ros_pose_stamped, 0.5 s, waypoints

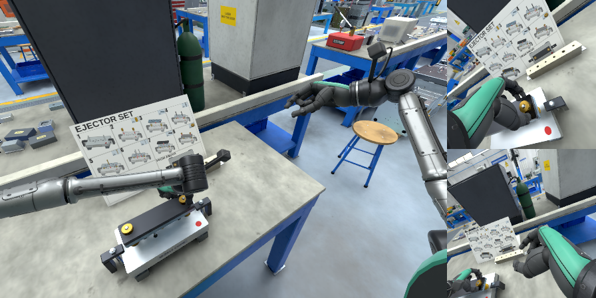R 517 -330 364, 6 84 -54, 100 -8 0, 16, tips 15 25 124, 15 68 125, 6 44 74, -10 40 66, -22 39 60. L 472 -5 144, 0 -1 -100, -88 -47 1, 36, tips 15 -21 124, 24 -72 125, 6 -72 125, -10 -40 66, -21 -40 59. Base. Head -15 39. Camera 93 -23 638, 73 -20 -65, -26 -97 1
right_pose: {position: {x: 0.5171, y: -0.3300, z: 0.3643}, orientation: {x: -0.645, y: -0.596, z: -0.349, w: 0.325}}
right_gripper: {position: 0.0156}
right_thumb: {thumb_x: 0.0148, thumb_y: 0.0254, thumb_z: 0.1240}
right_index: {index_x: 0.0151, index_y: 0.0682, index_z: 0.1251}
right_middle: {middle_x: 0.0064, middle_y: 0.0439, middle_z: 0.0740}
right_ring: {ring_x: -0.0097, ring_y: 0.0400, ring_z: 0.0658}
right_little: {little_x: -0.0216, little_y: 0.0388, little_z: 0.0596}
left_pose: {position: {x: 0.4721, y: -0.0046, z: 0.1442}, orientation: {x: 0.858, y: -0.513, z: 0.004, w: 0.006}}
left_gripper: {position: 0.0361}
left_thumb: {thumb_x: 0.0147, thumb_y: -0.0209, thumb_z: 0.1242}
left_index: {index_x: 0.0237, index_y: -0.0720, index_z: 0.1249}
left_middle: {middle_x: 0.0060, middle_y: -0.0718, middle_z: 0.1248}
left_ring: {ring_x: -0.0100, ring_y: -0.0404, ring_z: 0.0658}
left_little: {little_x: -0.0212, little_y: -0.0396, little_z: 0.0592}
base: {forward: 0.0000, left: 0.0000, turn_left: 0.000}
head: {pan: -0.261, tilt: 0.682}

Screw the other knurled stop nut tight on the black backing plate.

right_pose: {position: {x: 0.5175, y: -0.3293, z: 0.3643}, orientation: {x: -0.645, y: -0.596, z: -0.350, w: 0.325}}
right_gripper: {position: 0.0154}
right_thumb: {thumb_x: 0.0147, thumb_y: 0.0255, thumb_z: 0.1240}
right_index: {index_x: 0.0145, index_y: 0.0686, index_z: 0.1248}
right_middle: {middle_x: 0.0063, middle_y: 0.0440, middle_z: 0.0743}
right_ring: {ring_x: -0.0098, ring_y: 0.0402, ring_z: 0.0654}
right_little: {little_x: -0.0212, little_y: 0.0393, little_z: 0.0592}
left_pose: {position: {x: 0.4702, y: -0.0033, z: 0.1438}, orientation: {x: 0.869, y: -0.495, z: -0.002, w: 0.005}}
left_gripper: {position: 0.0277}
left_thumb: {thumb_x: 0.0150, thumb_y: -0.0259, thumb_z: 0.1241}
left_index: {index_x: 0.0237, index_y: -0.0680, index_z: 0.1249}
left_middle: {middle_x: 0.0060, middle_y: -0.0678, middle_z: 0.1248}
left_little: {little_x: -0.0210, little_y: -0.0396, little_z: 0.0593}
base: {forward: -0.0001, left: 0.0002, turn_left: 0.000}
head: {pan: -0.261, tilt: 0.680}
